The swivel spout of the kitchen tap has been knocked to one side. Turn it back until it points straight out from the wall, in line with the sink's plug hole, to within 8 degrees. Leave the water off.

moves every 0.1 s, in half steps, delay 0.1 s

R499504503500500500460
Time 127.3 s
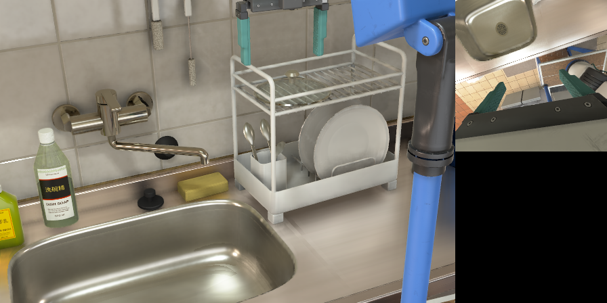C526 R516582496500600500596500530110

R499508503500498500500
R496514502
R493536503501492502500
R486564509501484502500
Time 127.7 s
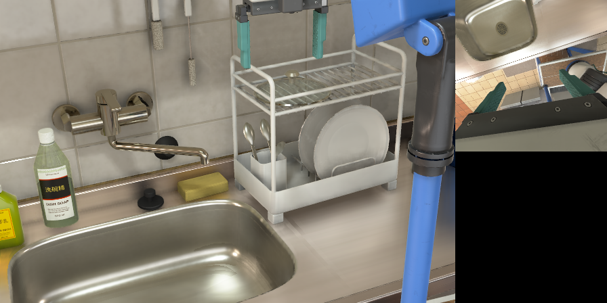C526 R515586496499600501595500533083

R479582517504480503500
R471588527504476503500
R466588536504476503500
R463586547504476505500
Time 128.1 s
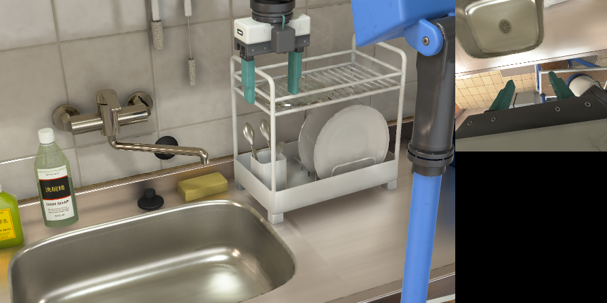C526 R509604501498600503588501548070

R461578552503476505500
R459574558502476504500
R455570564504474503500
R455566567504474505500
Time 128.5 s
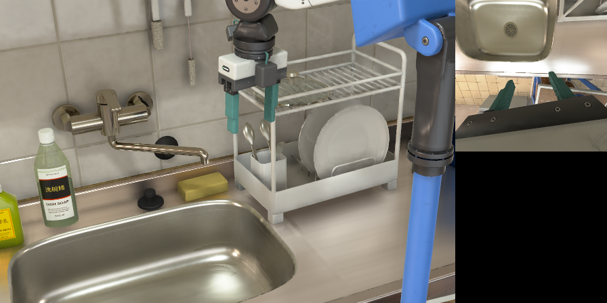C526 R500620513494600504577502564070

R456562570504476505500
R455558573504476505500
R454554576504476505500
R455550577504476505500
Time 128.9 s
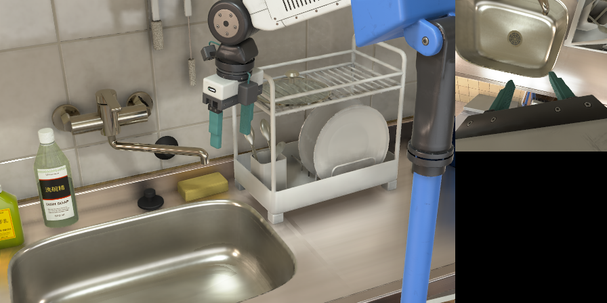C526 R491633529490599505563502578070

R454546580504476503500
R455544582504476503500
R456542584504476505500
R457538585504476505500
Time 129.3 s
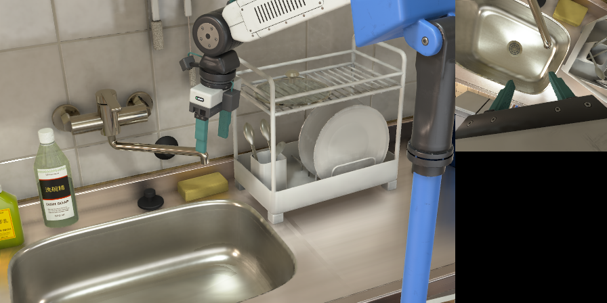C526 R481642547487599505547501588070

R462532578504478503500
R468524567504482503500
R478514546504488503500
R489510528501494502500
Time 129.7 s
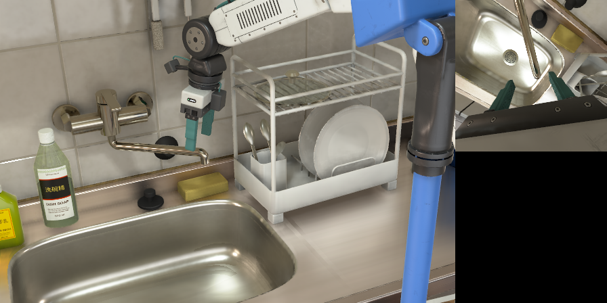C526 R474647561484599506534500594070

R495504513501496502500
hold
hold
hold
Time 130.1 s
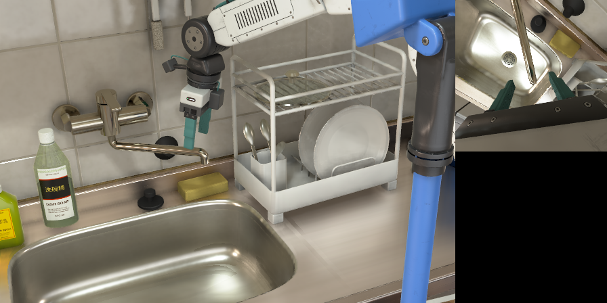C526 R474647562484598506533500594070

hold
hold
R499506503
hold
R499506503
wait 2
R499504503
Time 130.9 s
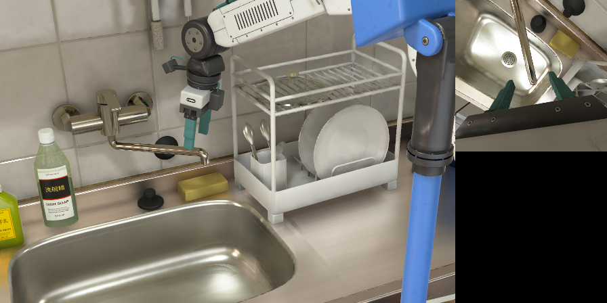C526 R474647562484598506533500594070

R494514505
R489524505
R486538507
R486546507
R486550507
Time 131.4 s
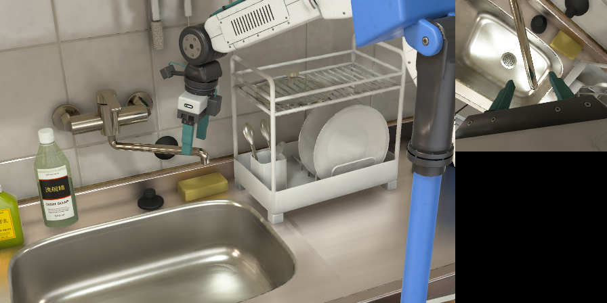C526 R472652563484598506533500594070

R489546505500502500460
R494532505500502500460
R497520504500500500460
R499510503500500500460
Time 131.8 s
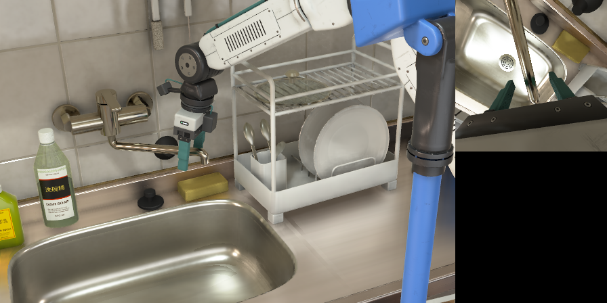C526 R469661564484599506533500594049

R499506503500500500466
hold
hold
hold
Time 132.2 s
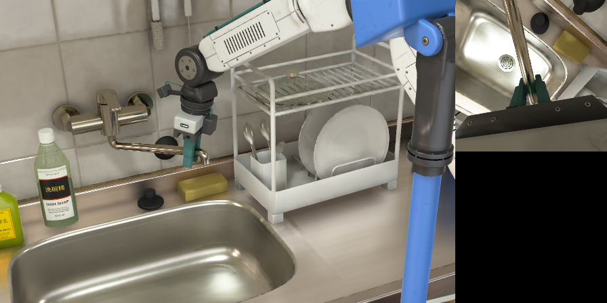C526 R469662564484598506533500594018

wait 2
R499502498500502500500
R496502491500506500500
R490502478500516500500
R484502468498524501500
R478502459498528501500
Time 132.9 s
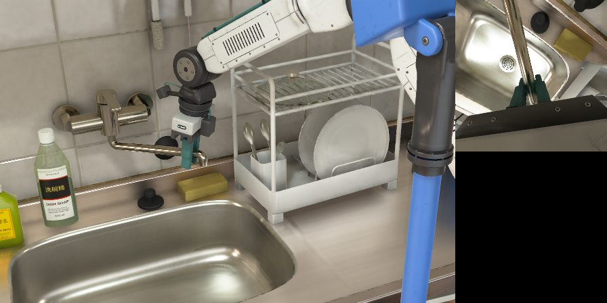C526 R468662561484598507541500591018

R475502457498530501500
R470502457498532501500
R466502458498532501500
R466502461498530501500
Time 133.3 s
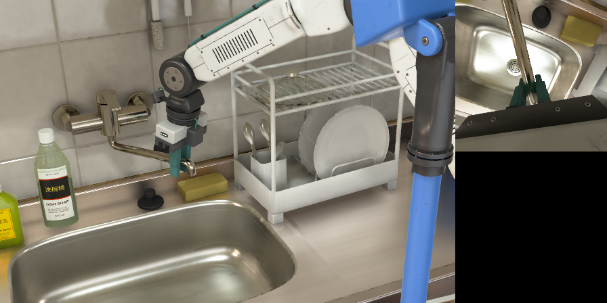C526 R462662551487598511562500578018

R462502463498530501500
R459502466498532501500
R457502467500532500500
R457502472500530500500
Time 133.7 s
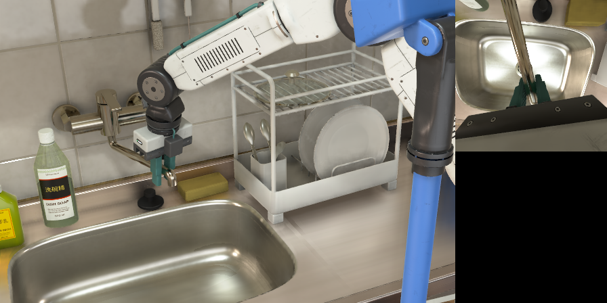C526 R454662543490599514579500561018

R456502474498530501500
R460502482498526501500
R467502487498520501500
R479502493500512500500
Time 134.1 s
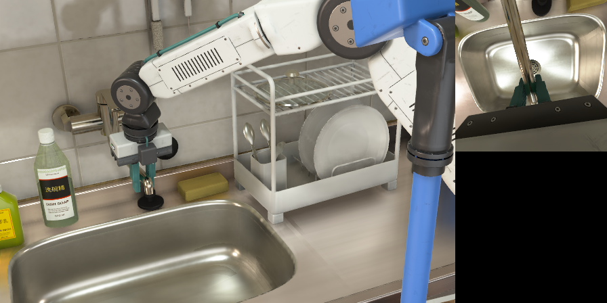C526 R446662537493599516590500543018

R488502499500506500500
hold
hold
hold
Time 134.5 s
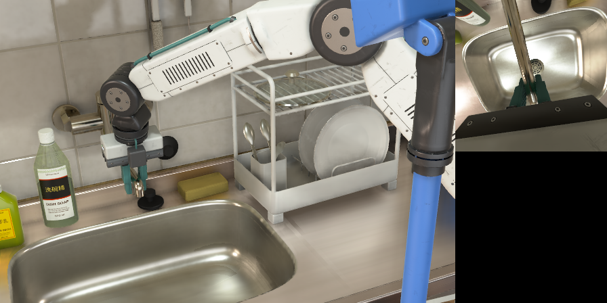C526 R444662536494599516592500539018

R499500503500500500540
R499500503500500500540
R499500503500500500540
R499500503500500500540
R499504503500500500521
R499502503
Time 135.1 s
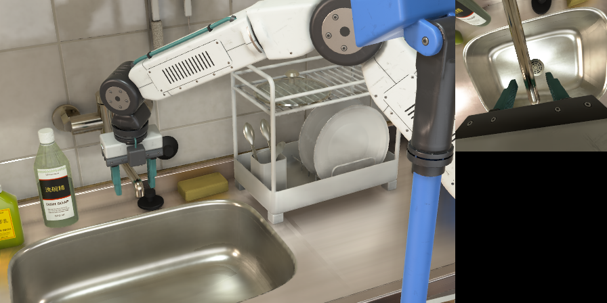C526 R443661536494599516592500538058

R502496499
R504486494
R508466480
R515446466
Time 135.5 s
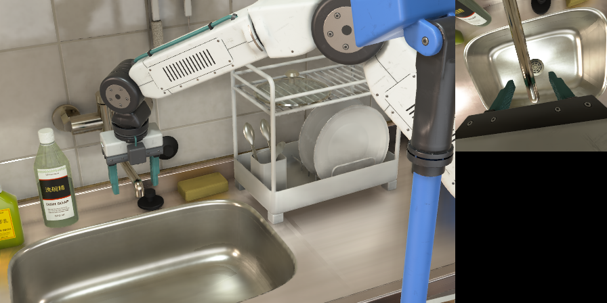C526 R444658535494598516592500538070

R521442452
R524448444
R527454436
R528462435
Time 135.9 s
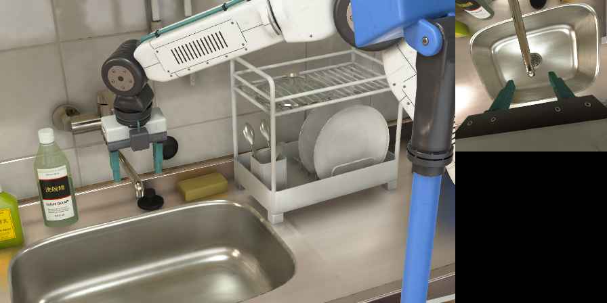C526 R449645523493598516592500539070

R528472438
R525480446
R517490465
R506498484
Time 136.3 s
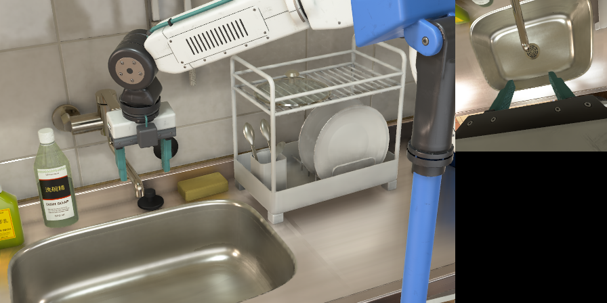C526 R455639510493598516592500538070

R502502495
hold
R499504503
hold
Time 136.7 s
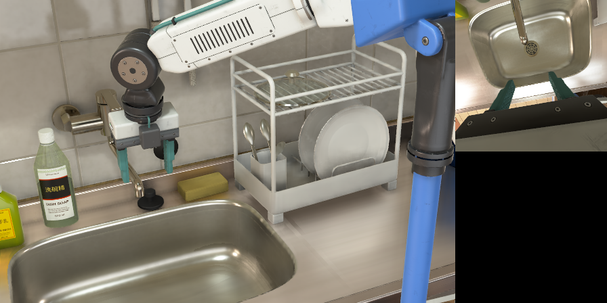C526 R455639509494598516592500538070

hold
hold
hold
hold
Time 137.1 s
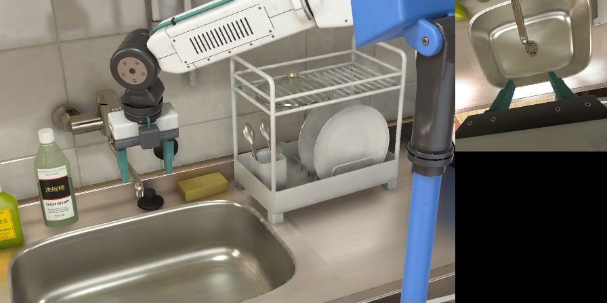C526 R455639509494598516592500538070

hold
hold
hold
hold
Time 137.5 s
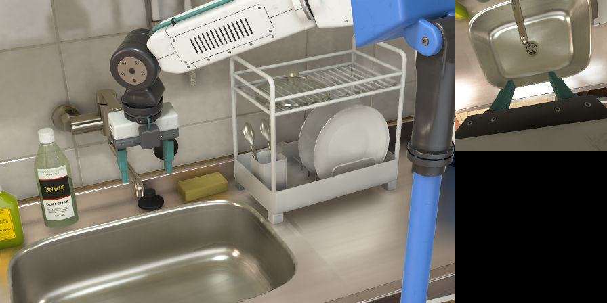C526 R455639509494598516592500538070

done
